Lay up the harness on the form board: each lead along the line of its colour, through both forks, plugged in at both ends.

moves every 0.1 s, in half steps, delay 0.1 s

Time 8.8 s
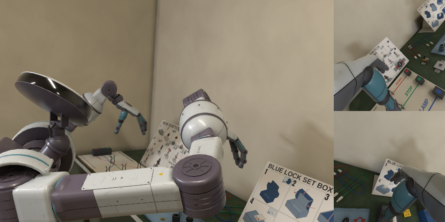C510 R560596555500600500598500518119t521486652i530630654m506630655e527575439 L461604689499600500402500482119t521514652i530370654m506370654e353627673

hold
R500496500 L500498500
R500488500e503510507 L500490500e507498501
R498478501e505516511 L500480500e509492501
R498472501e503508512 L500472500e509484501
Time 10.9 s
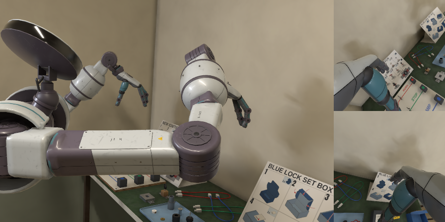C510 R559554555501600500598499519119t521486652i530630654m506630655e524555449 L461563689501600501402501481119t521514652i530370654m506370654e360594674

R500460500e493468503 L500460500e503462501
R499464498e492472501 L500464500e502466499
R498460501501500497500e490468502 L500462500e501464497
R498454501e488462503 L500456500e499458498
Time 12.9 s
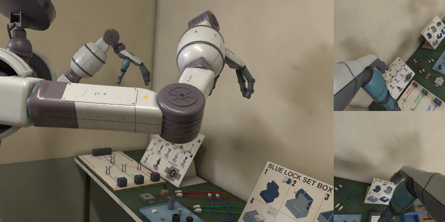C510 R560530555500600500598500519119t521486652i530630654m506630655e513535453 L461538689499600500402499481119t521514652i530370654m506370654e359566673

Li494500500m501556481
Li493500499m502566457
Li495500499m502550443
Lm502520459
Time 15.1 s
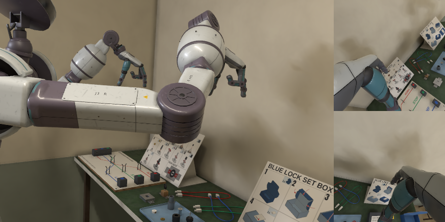C510 R560530555500600500598500519069t521494654i522613654m508554593e513535453 L462544683501600498401501483070t522507653i521387654m508446593e359572671

Ri500490498 L513568429491504495500i500510497
Rt500505499i500489493 L513572425491504493500i501510492
Rt500506499i502490487 L512574423491506493500t500499498i502510487
Rt500508500i503491484 L512576423489506494500t500495499i503509484
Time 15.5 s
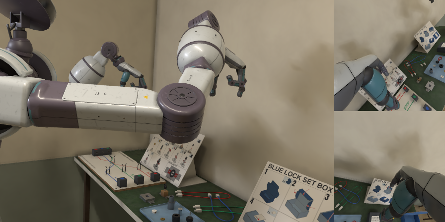C510 R560530555500600500598500519051t522505654i522598647m508554593e513535453 L465559666506599491401504486053t522497654i523402646m508446593e358589663

Rt500508497i503492488 L514574422489504494500t499492499i502509489
Rt501510491i502491494 L514574422489504494500t500491498i502509495
Rt502511484i501490499 L514576422489506494500t500491492i501510499
Rt502511483i501490500 L512576423489506494500t502489485i500505500
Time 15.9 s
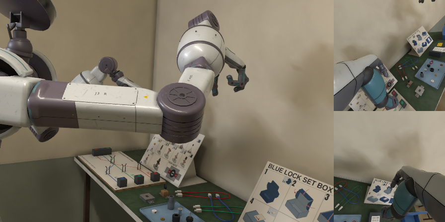C510 R560530555500600500598500519035t523516648i525588635m508554593e513535453 L468574651509598484401507489038t521488652i525413635m508446593e356604653

Rt501510488i500495500 L512574423489504494500t502489483i500505500
Rt500509495i500497500 L514574422489504494500t502490488i501504500
Rt500509499 L514574422489504494500t501490494
L514574422489504494500t500491498i500502500
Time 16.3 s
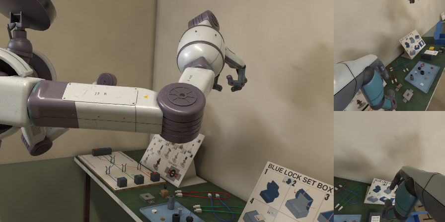C510 R560530555500600500598500519018t524529633i526581635m508554593e513535453 L471590634512596476401510492021t524474634i526420635m508446593e352617640

Ri500499500 L512574423489504494500e483556429
Rt500502500 L512576423489504496500e483554425
Rt500502500 L515576424489504496500t500498500
Rt500499499 L515574424489504494500
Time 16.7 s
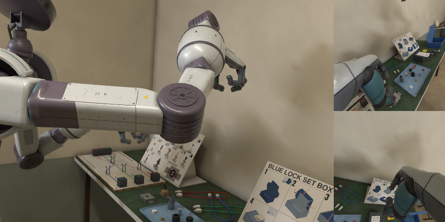C510 R560530555500600500598500519012t524534634i526580636m508554593e513535453 L474607616514594468401513494013t524467633i526421635m508446593e348628625

Rt500502499i500496499m501500499 L512576423489504494500t500498500
Rt500501500i500499500m501500500 L512574423489502494500t501500500i500502500
Rt500501500i500499499 L514574422489502496500t501497499i501504499m500500498e481536421
Rt500501500i500502500m500500501 L513574425489502496500t500501500i500500499m500499500e484532422
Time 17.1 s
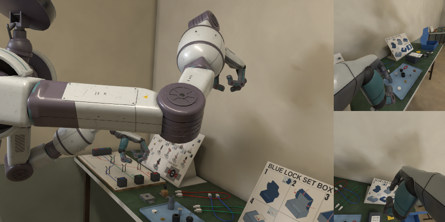C510 R560530555500600500598500519010t524536633i526578635m509554593e513535453 L477625597517590459401516495010t524464633i526422635m508446592e343636608

L514566431491502495500t500499500i500498500m500500501e485524430
Rt500501500 L512556442492502497500e485518441
L509542459494502496500
L503528472495502498500t500499500
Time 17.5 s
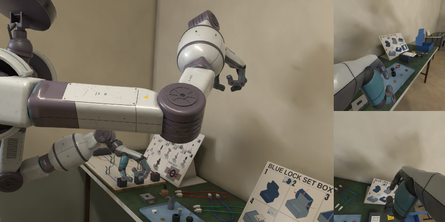C510 R560530555500600500598500519010t524537633i526579635m509554593e513535453 L480638584518587454402519496010t524463633i526421635m508446593e340641596

L502512488
L501502497
L500500500
hold
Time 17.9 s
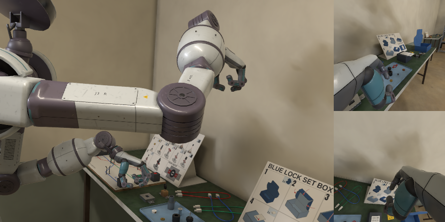C510 R560530555500600500598500519010t524537633i526579635m509554593e513535453 L480639582518586453402519496009t524463633i526421635m508446593e340641594

hold
R501500497
R503504492501500502500
R504510483503498503500
R504514474504498505500
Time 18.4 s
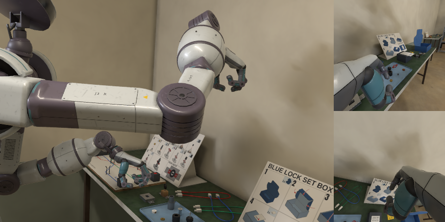C510 R560531554499600501598501519010t524537633i526579635m509554593e513536452 L480639582518586453402519496009t524463633i526421635m508446593e340641594

R505518465505498507500
R505522456505496507500e495524454
R504528448508496508500e494528441
R503528442508496509500e490530437
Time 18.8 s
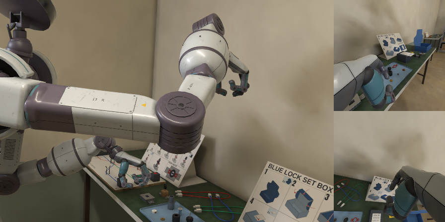C510 R561535546495600504598504521010t524537633i526579635m509554593e512542442 L480639582518586453402519496009t524463633i526421635m508446593e340641594

R501532436509496511500e486536432
R499532431511494510500e483538425
R495536424511494510500e478542418
R491536419510496509500e473540416
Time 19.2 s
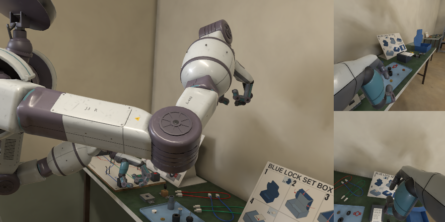C510 R560543530487598512596510526010t524537633i526579635m509554593e508550426 L480640582518586452402519496009t524463633i526420635m508446593e340641594

R488532416510496509500e467536412
R483536414511494510500e461536410
R475534413511494510500e456534408
R471530412510496509500e450528408
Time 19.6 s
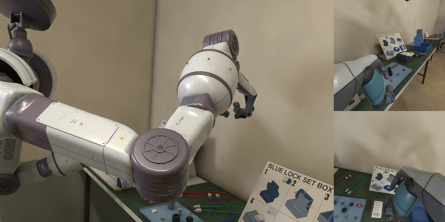C510 R556550512481596519594513531010t524537633i526579635m509554593e500558406 L480639582518586453402519496009t524463633i526420635m508446593e340641594

R467528414509496507500e446524410 L500500500
R464524417508494508500e443518413
R460524422508496508500e440514417
R457518425507496506500e439508419
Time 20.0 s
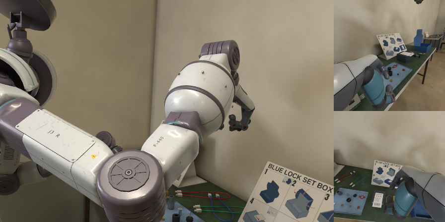C510 R549555496476594524593515534010t524537633i526579635m509554593e487562387 L480639582518586453402519496009t524463633i526420635m508446593e340641594

R455518430507496506500e439504424
R453514435505496507500e439498430
R453508442504496505500e440492437
R454508450504496505500e443490444
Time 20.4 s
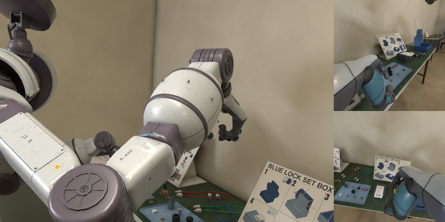C510 R537558480473592528591515538010t524537633i526579635m509554593e473562371 L480639582518586453402519496009t524463633i526420635m508446593e340641594

R457508455502496506500e448490450
R460504463502496504500e456486458
R462502468502496504500
R467504473
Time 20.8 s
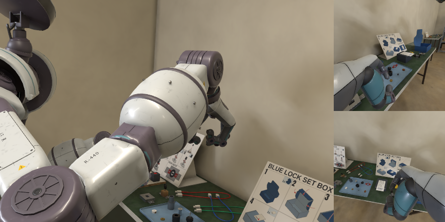C510 R529560473470591529590517540010t524537633i526579635m509554593e462559361 L480639582518586453402519496009t524463633i526420635m508446593e340641594

R473502477501498502500
R478500483
R484500489501498502500
R489502494
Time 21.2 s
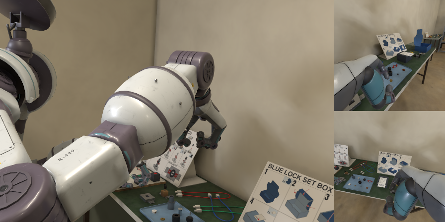C510 R522560468469591529589517542010t524537633i526579635m509554593e456557356 L480639582518586453402519496009t524463633i526420635m508446593e340641594

hold
hold
hold
hold
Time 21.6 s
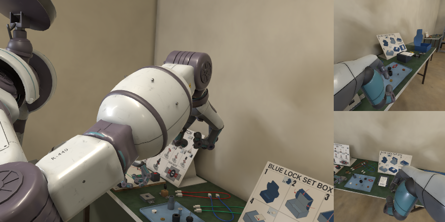C510 R522560468468590529589518542010t524537633i526579635m509554593e455557356 L480639582518586453402519496009t524463633i526420635m508446593e340641594

hold
R499500498
R498502496500498500500
Re497506499
R500504496
R500506496502498499500e494514501
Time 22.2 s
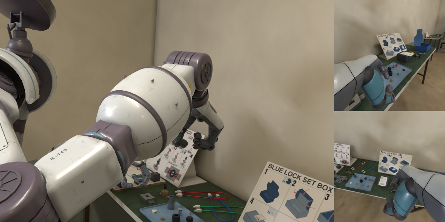C510 R522560467468590529589517543010t524537633i526579635m509554593e455557355 L480639582518586453402519496009t524463633i526420635m508446593e340641594

R499506494e491516499
R499508492503498501500e491516499
R498508490503496501500e490516498
R498510490502496499500e488516497
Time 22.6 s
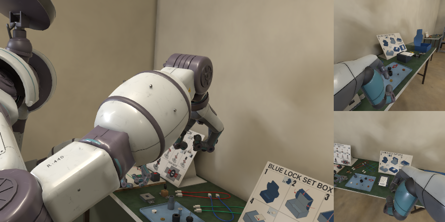C510 R521562466468590530588517544010t524537633i526579635m509554593e453561355 L480639582518586453402519496009t524463633i526420635m508446593e340641594

R500510489504496498500e488518497
R499510487e486520497
R498512486503498501500e483520496
R497508484504496498500e481518495
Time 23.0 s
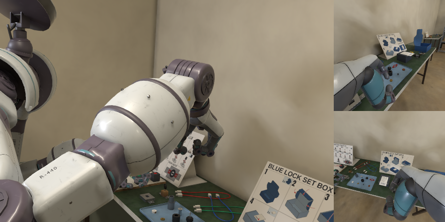C510 R521564463468589531587515547010t524537633i526579635m509554593e450564355 L480639582518586453402519496009t524463633i526420635m508446593e340641594

R497516482504496498500e479522496
R498516479504496498500e479524496
R497512477e475524493
R496516476504498498500e477520497
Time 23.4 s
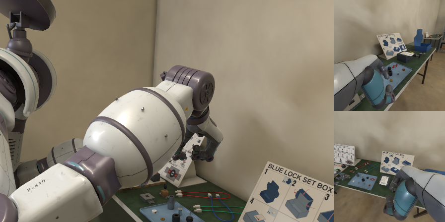C510 R520567459468589533586512550010t524537633i526579635m509554593e445569354 L480639582518586453402519496009t524463633i526420635m508446593e340641594

R495516474504496498500e472520495
R496516471504496498500e472520495
R495516469503498497500e469520494
R495520467e469520494
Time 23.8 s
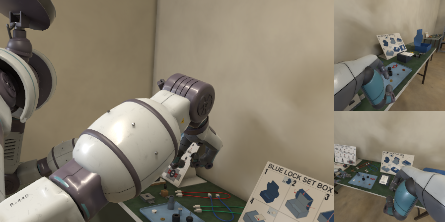C510 R520570453469588535585509552010t524537633i526579635m509554593e438574352 L480639582518586453402519496009t524463633i526420635m508446593e340641594

R494518466501498497500e469516494
R494516466501498497500e466514493
R491516465501498497500
R490516463501498497500
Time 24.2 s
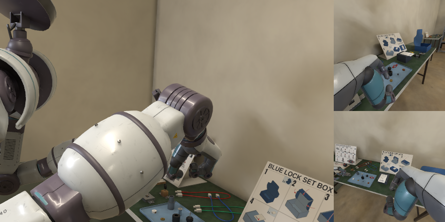C510 R518574446471589536585507553010t524537633i526579635m509554593e430578351 L480639582518586453402519496009t524463633i526420635m508446593e340641594

R492518460501500497500e461510491
R491518458498500496500e460506489
R489516459498500496500e461504491
R489514459498500496500e461502491
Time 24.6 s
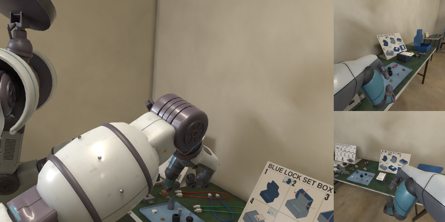C510 R516578437473589536585504553010t524537633i526579635m509554593e421580349 L480639582518586453402519496009t524463633i526420635m508446593e340641594

R488514457e461500491
R486514458498500496500e461498491
R486512458e461496491
R486512458497500497500e463494490
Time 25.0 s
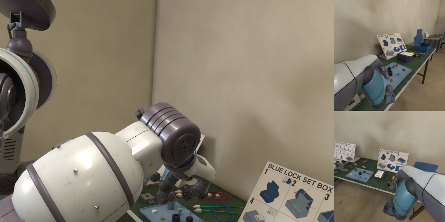C510 R514581428476590536585502553010t524537633i526579635m509554593e412581347 L480639582518586452402519496009t524463633i526420635m508446593e340641594

R487510460496500495500e466492493
R487510460e466492493
R487506460497500497500e468488492
R486508462495500498500e468490492
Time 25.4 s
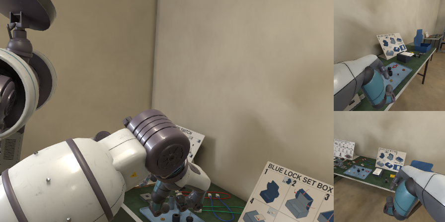C510 R510583418479592534585500552010t524537633i526579635m509554593e404580346 L480639582518586453402519496009t524463633i526420635m508446593e340641594

R487506464495500498500e470488491
R488506466495500498500e473488492
R488504468495500498500e475488493
R489500470497500497500e473488494
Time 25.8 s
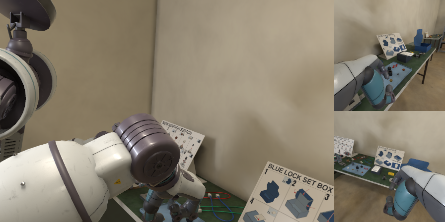C510 R507585410481593531585500552010t524537633i526579635m509554593e398578345 L480639582518586453402519496009t524463633i526420635m508446593e340641594

R488502472497500497500e476488495
R489502474497500497500e479490496
R491502478495500498500e481490495
R492500482e485490496
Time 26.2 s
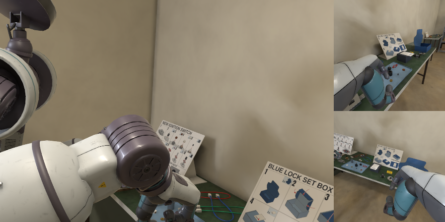C510 R505585404483594529585500552010t524537633i526579635m509554593e393576344 L480639582518586453402519496009t524463633i526420635m508446593e340641594

R493500483497498499500e488492497
R494502485e490492498
R495500489497500499500e490492498
R496502491e495492498
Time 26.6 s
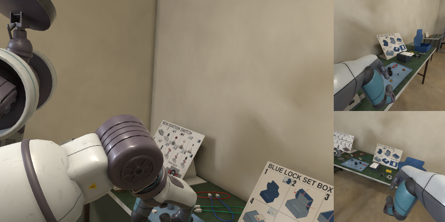C510 R504585402483595527585500553010t524537633i526579635m509554593e390574343 L480639582518586453402519496009t524463633i526420635m508446593e340641594

R498500494
hold
R499498498
hold
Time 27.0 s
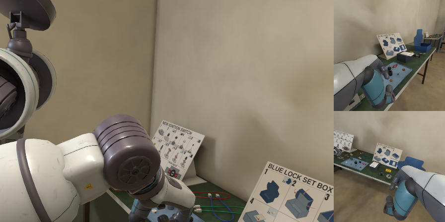C510 R503585400484595527585500553010t524537633i526579635m509554593e390574343 L480639582518586453402519496009t524463633i526420635m508446593e340641594

hold
hold
B501501503
B504504510
B507508520
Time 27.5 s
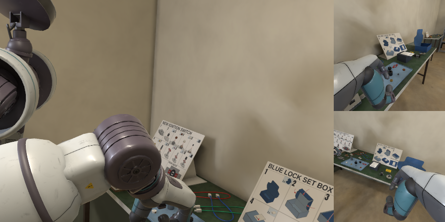C510 R505585402483595527584500554010t524537633i526579635m509554593e392574344 L479639584519586453402519495009t524463633i526420635m508446593e339641595

R504500505 B510512530
B514516540
B517519549
B519522557
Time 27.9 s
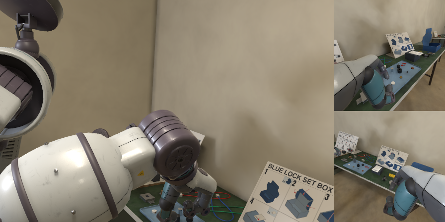C510 R520585425480595524578500563010t524537633i526579635m509554593e415574354 L474639603524586455403519484009t524463633i526420635m508446593e334641597

B521525563
B523528569
B525530574
B526532577
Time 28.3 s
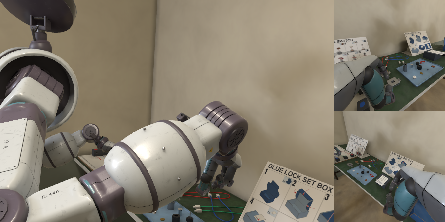C510 R541585470476595520563500578010t524537633i526579635m509554593e452574379 L459639634533586461408519464009t524463633i526420635m508446593e323641600

B526532579
R498500501 B526532581
B526532580
B526532578
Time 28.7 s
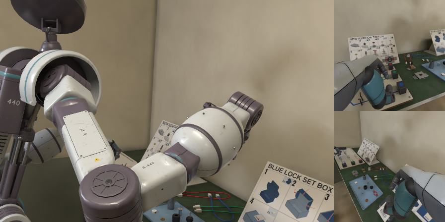C510 R553585528471595513542500591010t524537633i526579635m509554593e489573417 L434639667541586470420519443009t524463633i526420635m508446593e309641601

B525531575
B524529571
B522526565
B520523559
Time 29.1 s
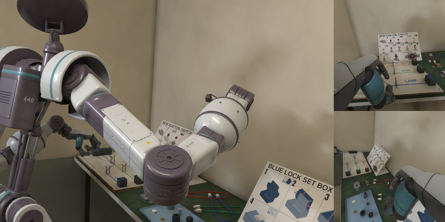C510 R551585580469595506522501598010t524537633i526579635m509554593e512573458 L405640691547586479434519427009t524463633i526420635m508446593e298641599

B517520551
B514516542
B511513533
B508509524
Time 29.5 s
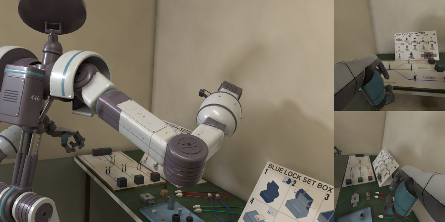C510 R544585611469595502509501600010t524537633i526579635m509554593e522573485 L385639701549586486444519419009t524463633i526420635m508446593e291641596

B505505514
hold
hold
hold
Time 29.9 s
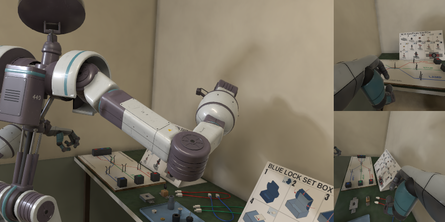C510 R543585616469595502507500600010t524537633i526579635m509554593e523574490 L381639703549586487446519418009t524463633i526420635m508446593e290641596

hold
hold
R504516498
R511538491
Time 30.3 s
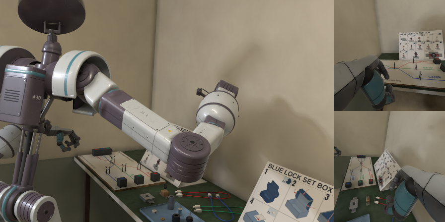C510 R543586616469595502506500600010t524537633i526579635m509554593e523574490 L381639703549586487446519418009t524463633i526420635m508446593e290641596

R517562484501498502500
R521578478
R525592476e471528484
R525600476500498500500e474522485
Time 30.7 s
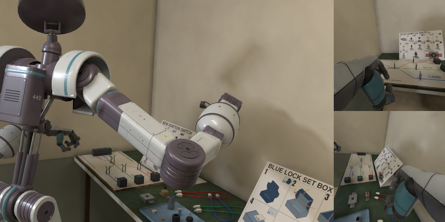C510 R548605611468595502505500600010t524537633i526579635m509554593e518580487 L381639703549586487446519418009t524463633i526420635m508446593e290641596

R526602476500498500500
R525600476500498500500
R522600475500498500500
R520596476500498500500
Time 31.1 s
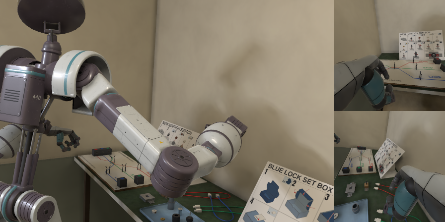C510 R553627606467594501503500600010t524537633i526579635m509554593e513586486 L381639703549586487446519418009t524463633i526420635m508446593e290641595

R519592479500498500500e485522500
R517590479500498500500e487518499
R513588479
R510584483500500500500
